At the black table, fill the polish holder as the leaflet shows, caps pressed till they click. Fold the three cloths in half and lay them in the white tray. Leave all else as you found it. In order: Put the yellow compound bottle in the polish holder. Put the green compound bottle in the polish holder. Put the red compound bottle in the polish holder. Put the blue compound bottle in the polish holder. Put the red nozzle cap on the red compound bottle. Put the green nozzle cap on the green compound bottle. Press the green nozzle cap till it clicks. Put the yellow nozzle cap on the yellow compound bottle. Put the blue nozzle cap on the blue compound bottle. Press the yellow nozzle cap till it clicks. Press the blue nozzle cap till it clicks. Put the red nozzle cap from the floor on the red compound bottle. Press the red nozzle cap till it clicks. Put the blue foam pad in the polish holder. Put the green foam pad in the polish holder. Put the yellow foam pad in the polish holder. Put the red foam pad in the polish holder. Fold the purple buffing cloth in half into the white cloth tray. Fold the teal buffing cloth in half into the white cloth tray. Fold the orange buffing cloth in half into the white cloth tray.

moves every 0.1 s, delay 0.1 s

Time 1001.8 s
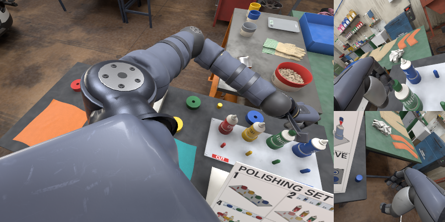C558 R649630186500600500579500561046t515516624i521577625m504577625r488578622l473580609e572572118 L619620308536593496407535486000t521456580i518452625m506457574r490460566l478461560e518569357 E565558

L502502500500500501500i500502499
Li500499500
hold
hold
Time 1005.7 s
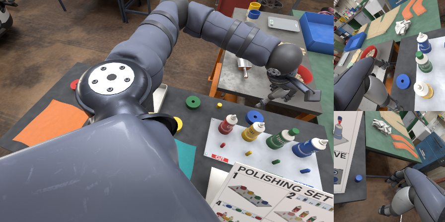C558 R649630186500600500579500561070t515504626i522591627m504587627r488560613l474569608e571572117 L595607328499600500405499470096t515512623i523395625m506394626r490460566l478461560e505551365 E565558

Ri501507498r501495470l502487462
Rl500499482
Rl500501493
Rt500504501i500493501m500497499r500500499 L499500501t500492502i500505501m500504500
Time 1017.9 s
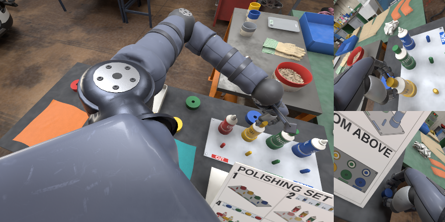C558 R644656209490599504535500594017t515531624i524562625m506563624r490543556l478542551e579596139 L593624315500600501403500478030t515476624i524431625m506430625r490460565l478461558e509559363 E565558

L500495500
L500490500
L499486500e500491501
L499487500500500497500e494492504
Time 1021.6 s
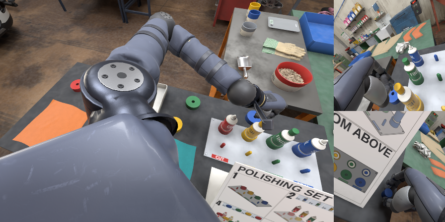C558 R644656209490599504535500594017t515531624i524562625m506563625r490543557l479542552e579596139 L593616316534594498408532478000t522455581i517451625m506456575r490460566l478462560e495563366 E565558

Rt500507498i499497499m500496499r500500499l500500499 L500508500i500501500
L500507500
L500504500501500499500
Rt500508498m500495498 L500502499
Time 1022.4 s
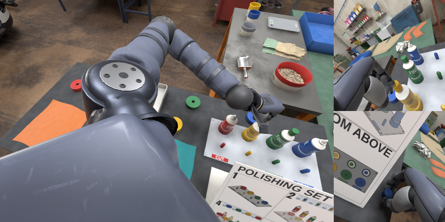C558 R644656209490599504535500594017t515531624i524562625m506563625r490543556l478542551e579596139 L593619316534594499409533477000t521456580i517453624m506456575r490460566l478462560e495566365 E565558

L500502500
L500503500
L500503500
L500503500
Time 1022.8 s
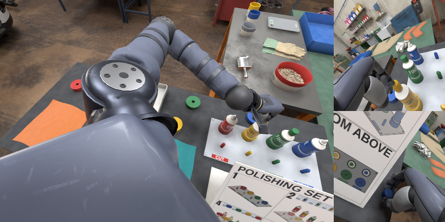C558 R644656209490599504535500594017t515531624i524562625m506563625r490543556l478542551e579596139 L593620316534594499409533477000t521456580i517453624m506456575r490460566l478462560e496566365 E565558

L500505500
L500506500
L500507500i500498501
L500509500
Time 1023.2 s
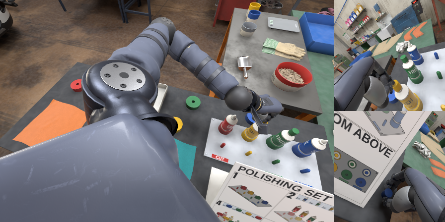C558 R644656209490599504535499594017t515531624i524562625m506563625r490543556l478542551e579596139 L593620316535594499409534477000t521456580i517453624m506456575r490460566l478462560e496567365 E565558

L500510500e502500500
L500511501
L500512501
L500513501i500501500
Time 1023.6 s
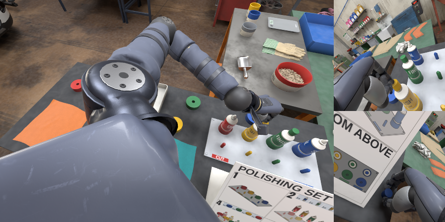C558 R644656210490599504535499594017t515531624i524562625m506563625r490543556l478542551e580596139 L593621316536593499409535477000t521456580i517450625m506456575r490460566l478462560e496566366 E565558

L500515501i500502499
L501516501
L500517501
L501501501500500501500i500501500
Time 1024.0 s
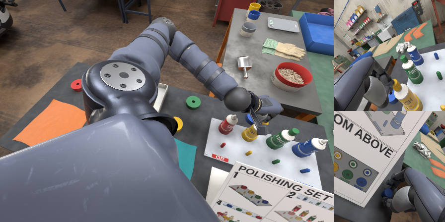C558 R644656210490599504535499594017t515531624i524562625m506563625r490543556l478542551e580596140 L594621316537593500409536477000t521456580i517453624m506456575r490460566l478462560e497567366 E565558

L501501501499500502500
Li500499500
hold
hold
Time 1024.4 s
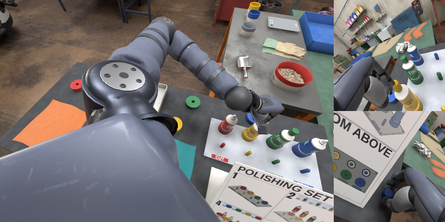C558 R643656209490599504535500594017t515531624i524562625m506562625r490543556l478542551e579596139 L593620316536593499409534477000t521456580i518454624m506456575r490460566l478462560e495566365 E565558

hold
R501494500 L499499500500500502500
R501486500 L499495500i499497501
R501477499 L500489501i499498501
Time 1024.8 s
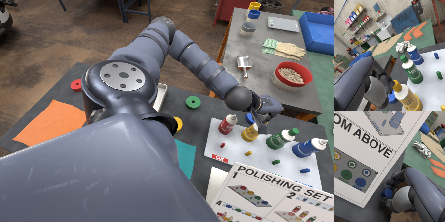C558 R644655209490599504535500594017t515531624i524562625m506563625r490543556l478542551e579596139 L593620316534594499409533477000t521456580i518454624m506456575r490460566l478462560e496566365 E565558

R501470499 L500484501
R501464500 L498481502
R502462500 L497481505
R502460500 L495483509
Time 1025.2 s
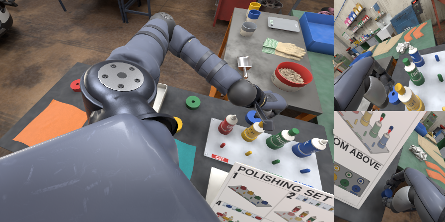C558 R644643209490599504535499594017t515531624i524562625m506563625r490543556l478542551e581591136 L593615316534594499408533477000t521456580i517452625m506456575r490460566l478462560e495563366 E565558

R502460499 L493486512
R501460499 L491489515
R501460500 L490492516e480488504
R501460500 L489492516
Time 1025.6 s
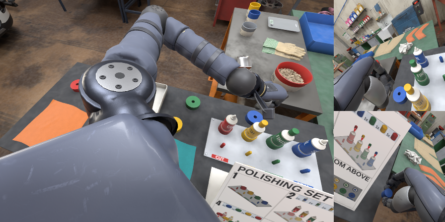C558 R645626209490599504535500594017t515531624i524562625m506563625r490543556l478542551e583585134 L590608321534594499408533477000t521456580i517452625m506456575r490460566l478462560e489559367 E565558

R502461499 L490492516
R502464500 L491493515
R501468500 L492494514
R501475500 L494495511
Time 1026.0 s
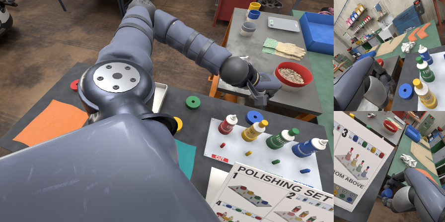C558 R646609209490599504535500594017t515531624i524562625m506563625r490543556l478542551e586580134 L586605328534594499408533477000t521456580i517452625m506456575r490460566l478462560e480555368 E565558

R501482500 L496496508
R501491500 L498498504
R500497500
hold
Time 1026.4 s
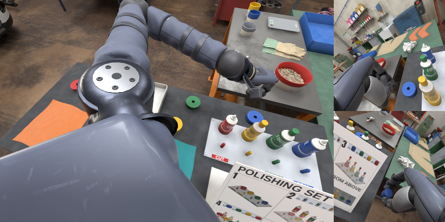C558 R646601209490599504535500594017t515531624i524562625m506563625r490543556l478542551e588578135 L584603332534594499408533477000t521456580i517452625m506456575r490460566l478462560e476554368 E565558

hold
Re500496498
Re500489494
Re501480491
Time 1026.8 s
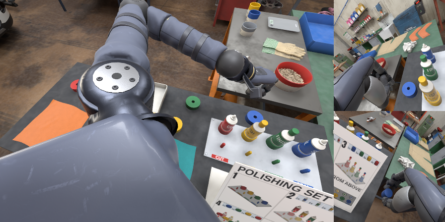C558 R646601209490599504535500594017t515531624i524562625m506563625r490543556l478542551e588577134 L584603332534594499408533477000t521456580i517452625m506456575r490460566l478462560e476554368 E565558

Re501477490
Re500478491
Re500480493
Re500480494
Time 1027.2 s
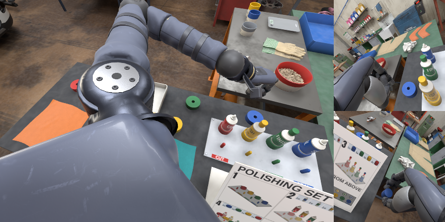C558 R646601209490599504534500594017t515531624i524562625m506562625r490543556l478542551e588568131 L584603332534594499408533477000t521456580i517452625m506456575r490460566l478462560e476554368 E565558

Re501483496
Re500484496
R500500500e501482497
Re500483497
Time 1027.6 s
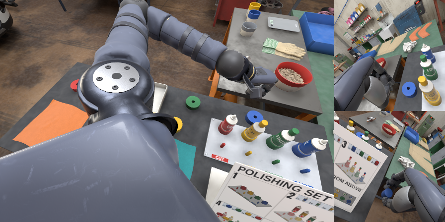C558 R646601209490599504535500594017t515531624i524562625m506562625r490543556l478542551e589560128 L584603332534594499408533477000t521456580i517452625m506456575r490460566l478462560e476554368 E565558

Re500485498
Re501485499
Re501485499
Re500488499
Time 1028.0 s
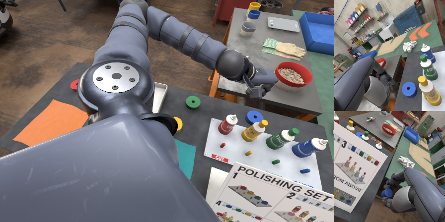C558 R646600209490599504535500594017t515531624i524562625m506562625r490543556l478542551e589553128 L584603332534594499408533477000t521456580i517452625m506456575r490460566l478462560e476554368 E565558

Re500487500 Le500500500
Re501486501 Le500500500
Re500487501
hold
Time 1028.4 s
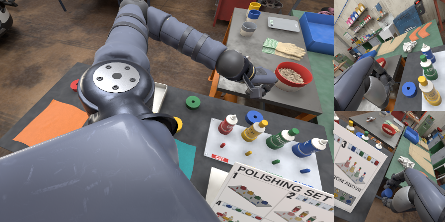C558 R646601209490599504535500594017t515531624i524562625m506562625r490543556l478542551e589548128 L584604332534594499408533477000t521456580i517452625m506456575r490460566l478462560e476554368 E565558

hold
hold
hold
R501494503
R502487506500501500500
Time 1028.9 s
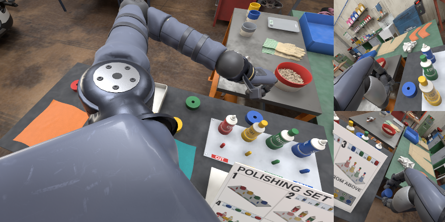C558 R646601209490599504535499594017t515531624i524562625m506562625r490543556l478542551e589546128 L584604332534594499408533477000t521456580i517452625m506456575r490460566l478462560e476554368 E565558

R504479511500502500500e505489507
R505474515500502500500e508488510
R507471520499503500500
R507473525499504500500
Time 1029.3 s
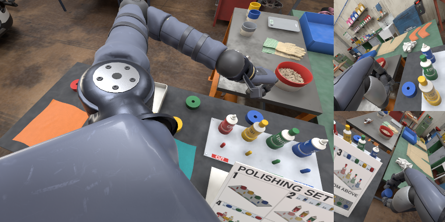C558 R648592213490599504536499593017t515531624i524562625m506562625r490543556l478542551e591542131 L583603332534594499408533477000t521456580i517452625m506456575r490460566l478462560e476554368 E565558

R506480532500504499500
R506489536500504500500
R505496539500505500500
R504500540500505500500e515491528
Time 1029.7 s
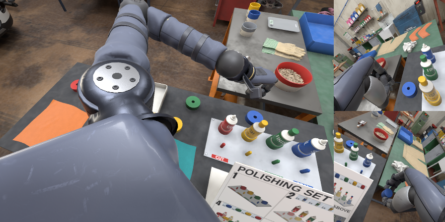C558 R650584226490599504542500591017t515531624i524562625m506562625r490543556l478542551e598539140 L584604332534594499408533477000t521456580i517452625m506456575r490460566l478462560e476554368 E565558

R504502540500505500500e514489530
R504501540500504499500
R504501539500504499500
R504502539501505500500
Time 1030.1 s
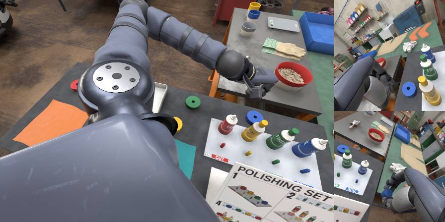C558 R652584244491599504548501588017t515531624i524562625m506562625r490543556l478542551e604535152 L584603332534594499408533477000t521456580i517452625m506456575r490460566l478462560e476554368 E565558

R504503540501505500500
R504503540500505499500
R502505539500505499500e506495534
R499508538500505500500e505496535
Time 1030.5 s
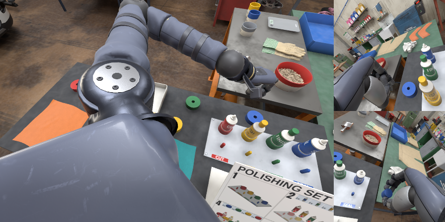C558 R654585261491599505554500584017t515531624i524562625m506562625r490543556l478542551e608534167 L584603332534594499408533477000t521456580i517452625m506456575r490460566l478462560e476554368 E565558

R495511537500504500500e504499534
R492515535500504499500e502500530
R490518533501504499500e502502530
R489520532501505500500
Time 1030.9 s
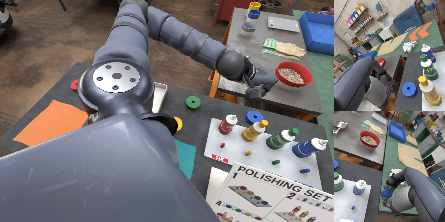C558 R652590277491599506560501580017t515531624i524562625m506562625r490543556l478542551e610533182 L584603332534594499408533477000t521456580i517452625m506456575r490460566l478462560e476554368 E565558

R488521532500505500500
R488522531500504500500
R490526528500503500500t501509498i499496499m501496499
R492530522500503500500
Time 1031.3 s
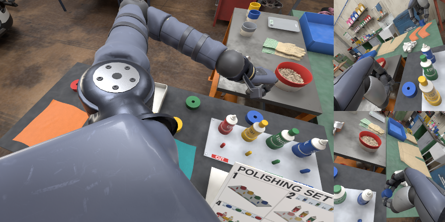C558 R647599291492599506565501576017t515531624i524562625m506562625r490543556l478542551e610535195 L584603332534594499408533477000t521456580i517452625m506456575r490460566l478462560e476554368 E565558

R495531513e498512517
R498531505e499512511
R499525501
R500518499
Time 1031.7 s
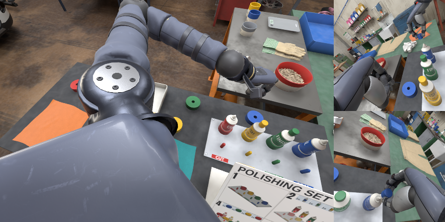C558 R645613298492599506567501574017t515531624i524562625m507563625r490543556l478542551e609541203 L584603332534594499408533477000t521456580i517452625m506456575r490460566l478462560e476554368 E565558

R500509499
hold
R500499500t502509497m499495498
hold
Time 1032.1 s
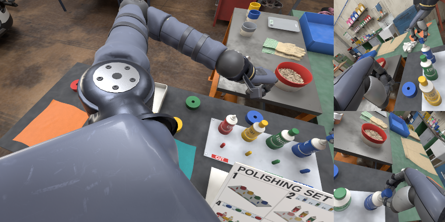C558 R645618298492599507567501574017t515531624i524562625m507563625r490543556l478542551e609544203 L584604332534594499408533477000t521456580i517452625m506456575r490460566l478462560e476554368 E565558

hold
hold
R500501500
R500503499
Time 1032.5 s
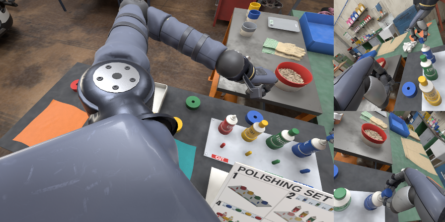C558 R645617298492599507567501574016t516531624i524562625m506563625r490543556l478542551e609544203 L584604332534594499408533477000t521456580i517452625m506456575r490460566l478462560e476554368 E565558

R499505499
R499505499
R500505499
R500505499t500509498m500495498
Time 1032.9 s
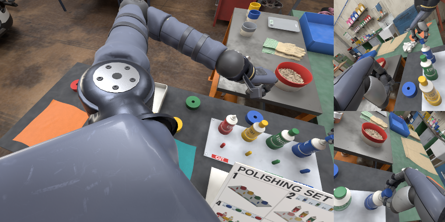C558 R645619297492599507567501574016t516531624i524562625m506563625r490543556l478542551e609545203 L584604332534594499408533477000t521456580i517452625m506456575r490460566l478462560e476554368 E565558

R500505500
R500505500
R500505500
R500504500
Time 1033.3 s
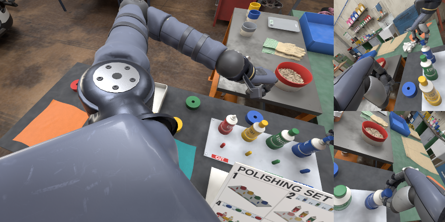C558 R645621297492599507567501574017t516531624i524562625m506563625r490543556l478542551e609546204 L584604332534594499408533477000t521456580i517452625m506456575r490460566l478462560e476554368 E565558

R500504500
R500505500
R500504500
hold
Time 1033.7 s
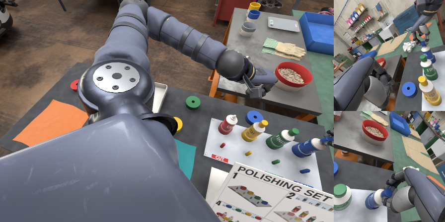C558 R645623297492599507567501574017t516531624i524562625m506563625r490543556l478542551e609548204 L584604332534594499408533477000t521456580i517452625m506456575r490460566l478462560e476554368 E565558

hold
Rt500507498i499497499m500496498
Rt500502500i500499500m500499500
Rt500499500i500501500m500501500
Rt500498500i500502500m500502500
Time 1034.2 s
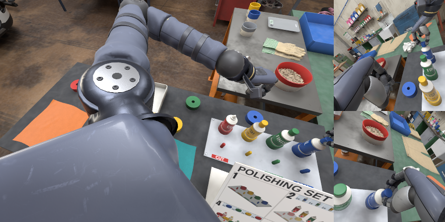C558 R645624297492599507567500574017t516530624i524563625m506563625r490543556l478542551e609548204 L584604332534594499408533477000t521456580i517452625m506456575r490460566l478462560e476554368 E565558

Rt500497500i500504500m500504500
Rt500496500i500505500m500505500
Rt500495500i500506500m500505500r500498503l500499501
Rr500499503l500498505
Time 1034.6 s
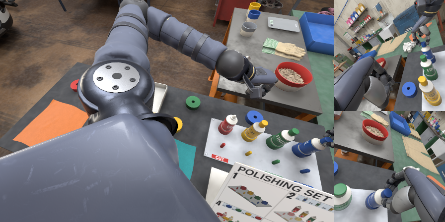C558 R645624297492599507567501574025t515527625i524567626m506567625r490543556l478542551e609548204 L584604332534594499408533477000t521456580i517452625m506456575r490460566l478462560e476554368 E565558

Rr500498506l500499504
Rl500499503
Rm500501500l500500502
Rr500500502
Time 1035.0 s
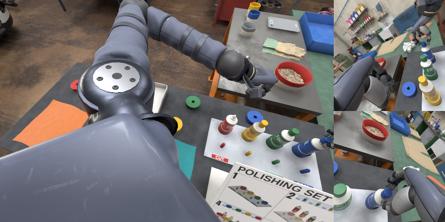C558 R645624297492599507567501574032t515523624i524571626m506570625r490541562l478540555e609548204 L584604332534594499408533477000t521456580i517452625m506456575r490460566l478462560e476554368 E565558

Rr500500502l501500502
Rr500500502
Rr500500502l500500502
R500499499l500500502
R500493499
R500485500
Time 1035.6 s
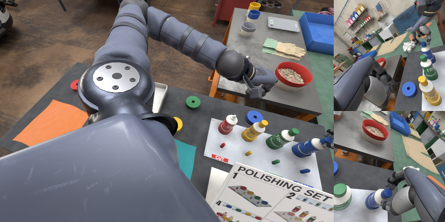C558 R645624297492599507567501574032t515523624i524571626m506571625r490541565l478540559e609548204 L584604332534594499408533477000t521456580i517452625m506456575r490460566l478462560e476554368 E565558

R500475500e500484497
R500468498e500479494
R503463493500501499500
R507462488499502499500
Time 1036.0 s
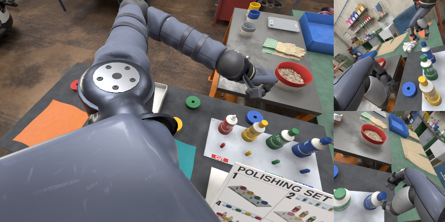C558 R645614297492599507567500574032t515523624i524571626m506571625r490541566l478540559e609542202 L584604332534594499408533477000t521456580i517452625m506456575r490460566l478462560e476554368 E565558

R511463483498502498500
R513465479498502498500
R514467477498502498500e498480481
R514467477498502498500
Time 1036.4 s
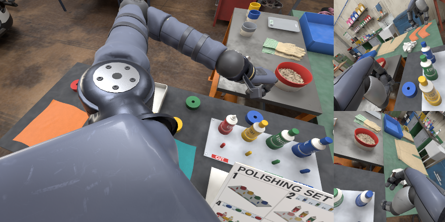C558 R649598290495600505569500572032t515523624i524571626m506571625r490541566l478540559e609533195 L584604332534594499408533477000t521456580i517452625m506456575r490460566l478462560e476554368 E565558

R514467477498503498500
R514468476498503498500
R513470473498503498500
R510473469498503498500e496485478
